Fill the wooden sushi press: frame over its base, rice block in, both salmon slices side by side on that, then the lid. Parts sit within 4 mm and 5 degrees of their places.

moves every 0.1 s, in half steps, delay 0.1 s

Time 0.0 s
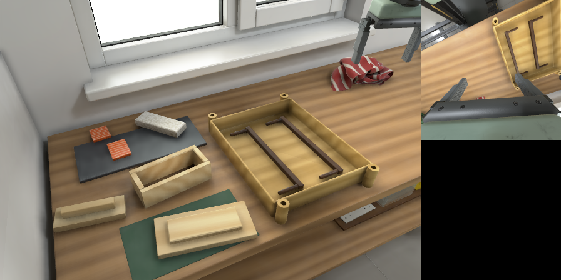C539 R593582422496600504401496489110e633497341

hold
B504500500
B515500500
B530500500
B543500500
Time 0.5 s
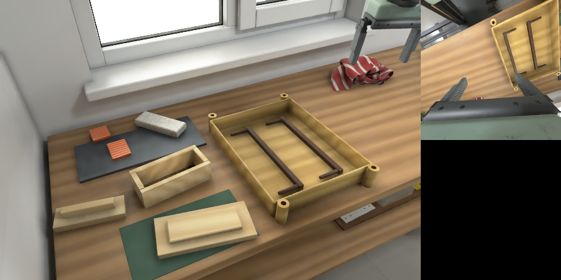C539 R590582420495600503401496489110e630497340

B553500500
B558500500
B558499500
B554499500
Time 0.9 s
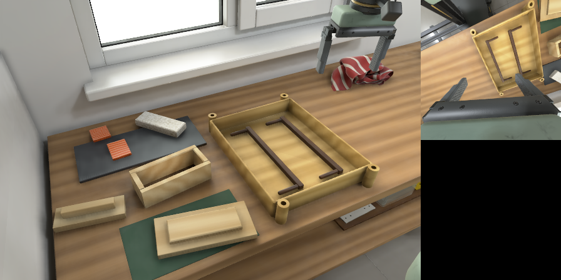C539 R568582410496600504401496489110e610497331

B547500500
B536500500
B522500500
hold
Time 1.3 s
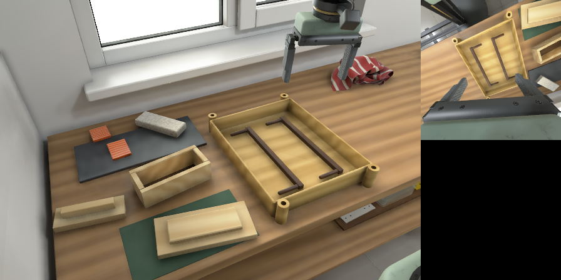C539 R550582403496600504401496489110e591497323

hold
hold
hold
hold
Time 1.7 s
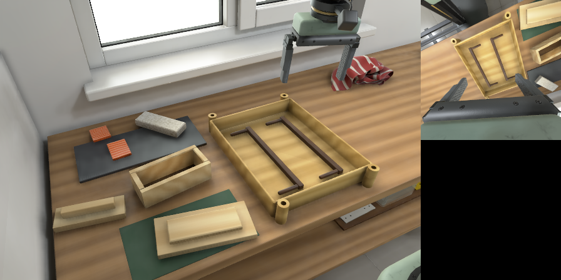C539 R550582403496600504401496489110e589497322

R498500500500500500490
R490504498
R478510496500502502500
R460520494497512504500
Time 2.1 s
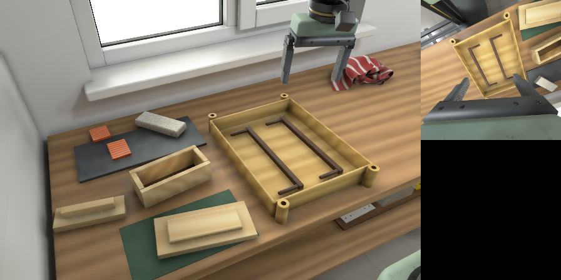C539 R549582402495600504401496489100e589497322

R441528490494522507500
R419536486492532511500
R408542481487540512500
R404544483485544511500
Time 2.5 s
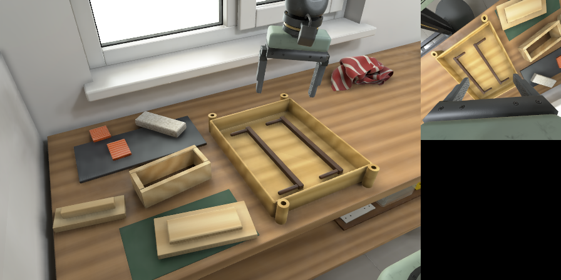C539 R534589400490599500401490509100e587499328

R404544483484544509500
R402544480484544507500
R402546482482544507500
R402544482482546507500
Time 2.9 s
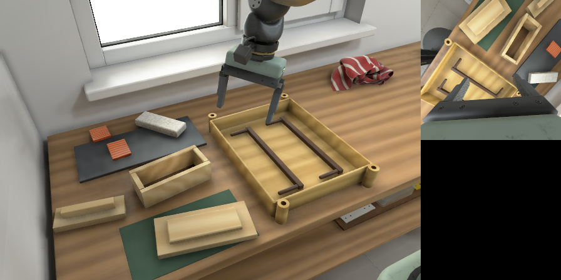C539 R512599396482598492410487543100e579502338

R404544483483546505500
R404544481483544505500e452534543
R406546483481542504500
R413544485481540502500
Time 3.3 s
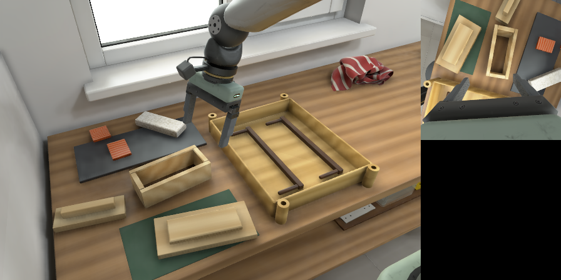C539 R491609392475596486431493572100e569509349

R421542486485534501500
R441538490491522502500
R461534492496510501500
R480526496
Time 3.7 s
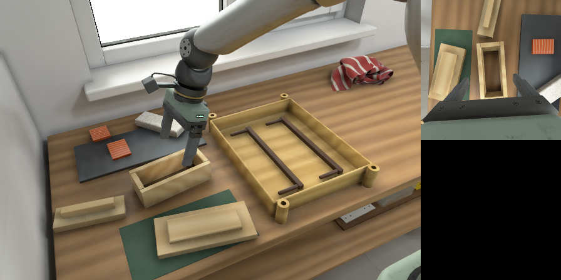C539 R475618389471594482448500585100e558517355

R494518499
R502510502
hold
R500500500
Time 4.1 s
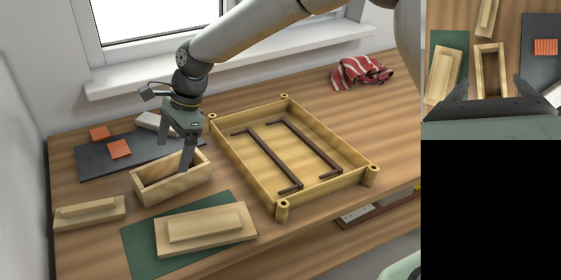C539 R474622389471594482448500585100e555520356

hold
R500500500
R498508500
R496518497
R495534495
R493544494
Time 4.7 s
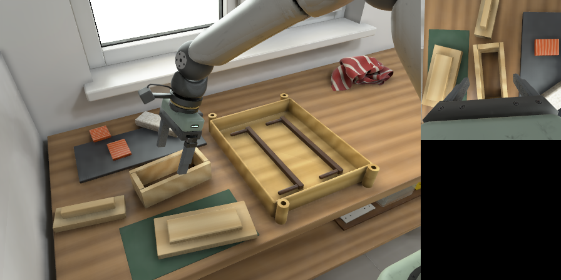C539 R473624389471594482448500585100e555520357

R493544494
R493536496
R495526497
R496516497
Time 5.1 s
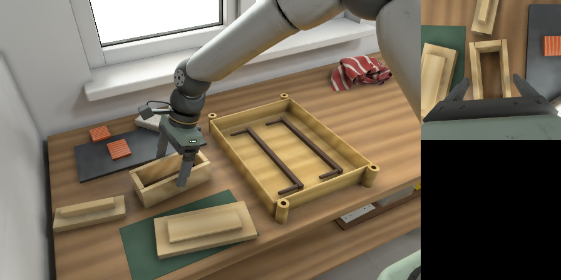C539 R472632388471594482448500585100e551524360

hold
R500502500
R500500500500500502472
R500500500
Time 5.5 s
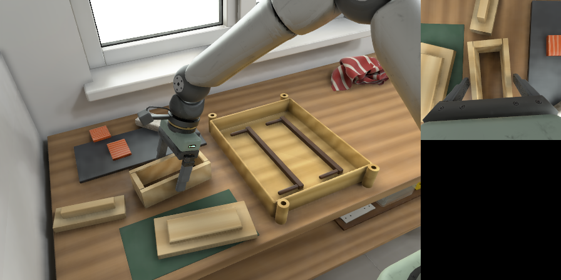C539 R471635387471594482448500585100e550525360

R500500500500500500500
hold
R500498500
R500490500
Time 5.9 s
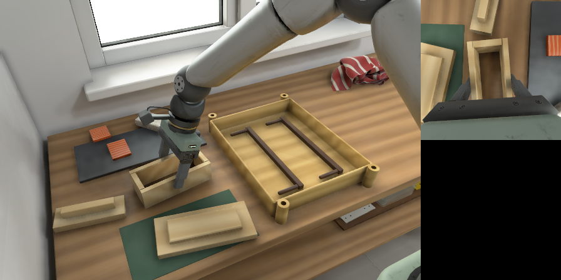C539 R471635387471594482448500585080e551525361

R502480498500500500504
R509466484500504500500
R521458466500510500500
R534460442500516500500
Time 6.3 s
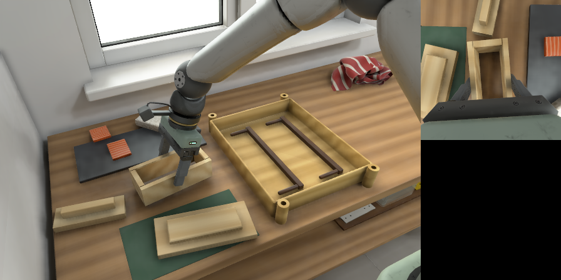C539 R472631386470594483449500586080e553522358

R544470425500520500500
R548480416500524500500
R550486416498524498500
R546490422498522498500
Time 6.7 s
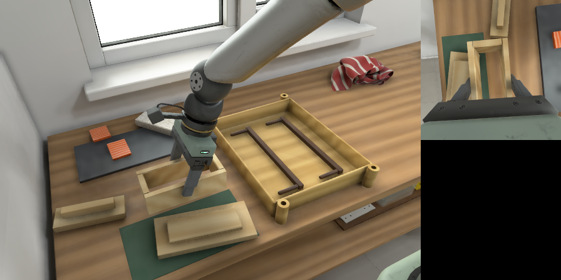C539 R481624371468594488463499593080e561510345

R543496431500518500500
R533506446500512500500
R522514462498508500500
R510516480
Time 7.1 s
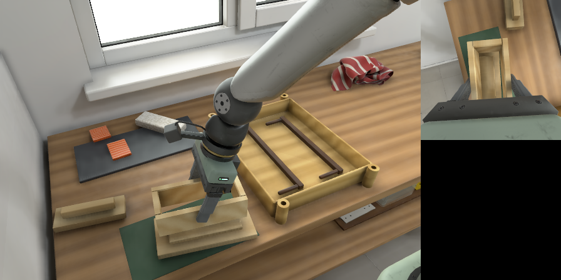C539 R490623355467594492476499597080e567504333

R504514493
R500508500
hold
hold
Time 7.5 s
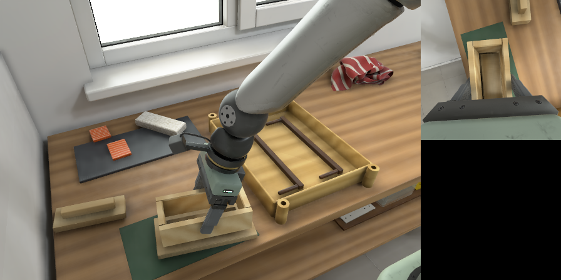C539 R491626353467594492478500597080e567504333

R500500500
R500504500
R500506500
R498508502
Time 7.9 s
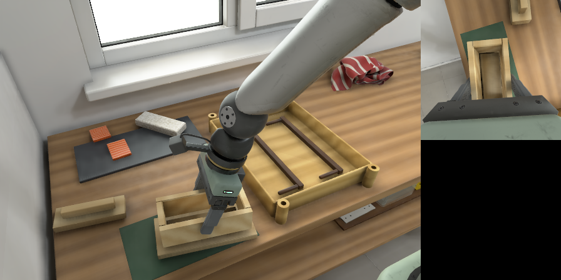C539 R491627353467594492477500597080e566504333

R498508502
R500508500
R500508500
R500510500
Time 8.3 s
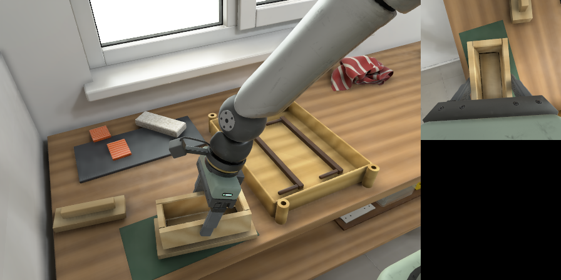C539 R491629353467594492477500597080e565505335

R500508500
R500506500
R500506500
hold
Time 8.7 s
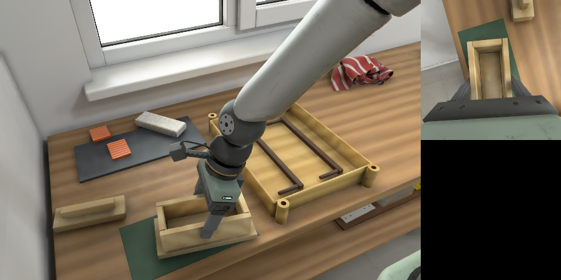C539 R491631353467594492477500597080e564506336

hold
R502502500500500500518
hold
hold
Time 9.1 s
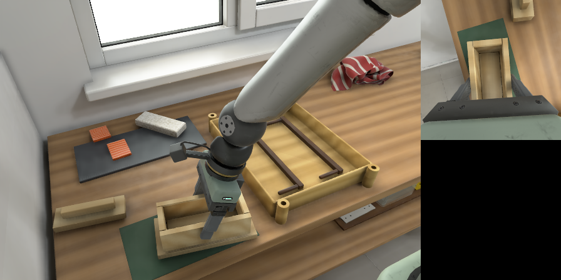C539 R491631353466594492477500597096e564506336

hold
R498494500
R498484500
R498468502
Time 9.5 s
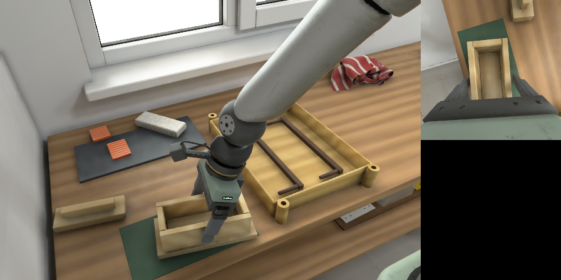C539 R491630353467594492477500597098e564506336

R497450505
R492438521500504500469
R483430544500508500500
R476438569500514500500
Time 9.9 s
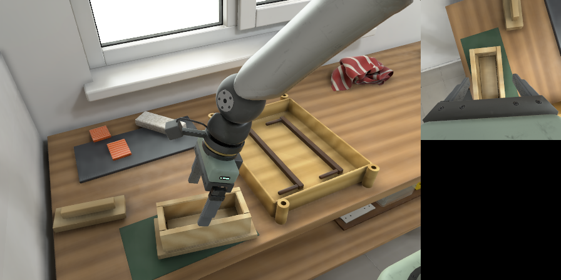C539 R490618356466594493479500598084e569503331

R471456584500520502500
R465474591500522502500
R464486597500522500500
R464494599502522500500
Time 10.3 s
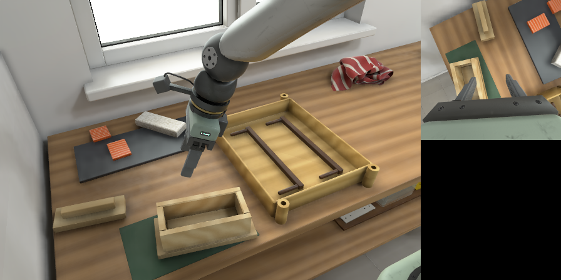C539 R483610375465594498494500600067e567504333

R464498597502522502500
R463500594502520502500
R464502597502520502500
R464500597502522502500
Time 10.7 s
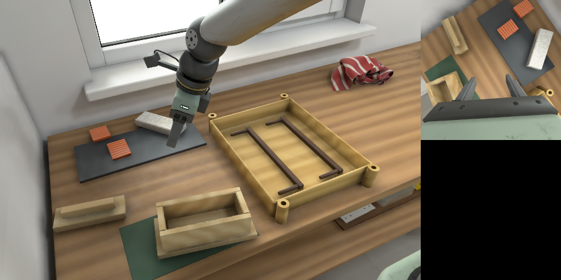C539 R475609397465593504510499599067e559510342

R464500597500522502500
R464502597500522500500
R466506599502522500500
R464512595502522502500
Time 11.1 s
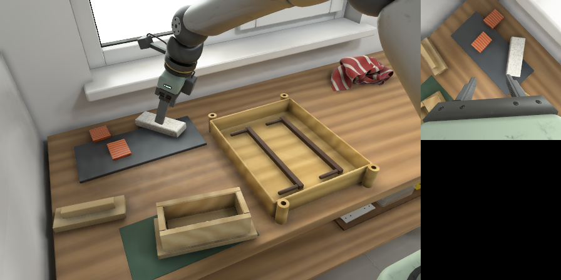C539 R468609418465593510527500596067e549520352

R465522593502522502500
R471534584502520502500
R476546567500516502500
R485552546500512502500
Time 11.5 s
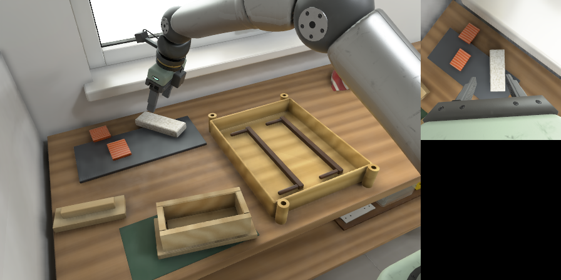C539 R461615438466593515541500591067e540536362

R491552523
R496540507502502500500
R500526502
R500514498
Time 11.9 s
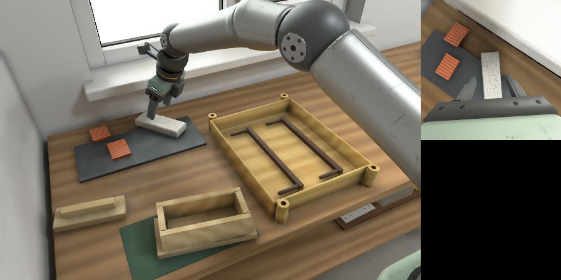C539 R459625442467593517545500589067e536545367

hold
hold
R500500500
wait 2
R498508500500500500497
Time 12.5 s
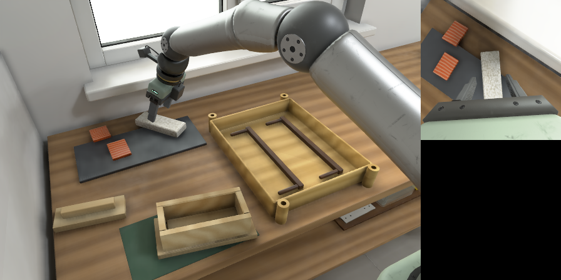C539 R459626442467593517545500589067e536545367

R496518501
R493530503500500500497
R495534505
R495528503500500500497
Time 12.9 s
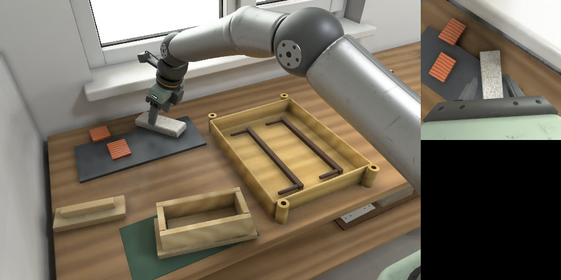C539 R458631443467593517545500589061e535548368

R497516504
R498508500
hold
hold
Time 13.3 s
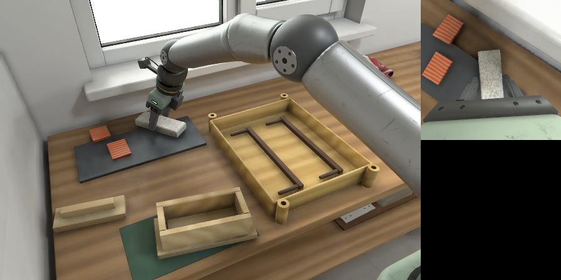C539 R458635443467593517545500589058e534551369

R500498500500500500497
hold
R500500500500502500497
hold
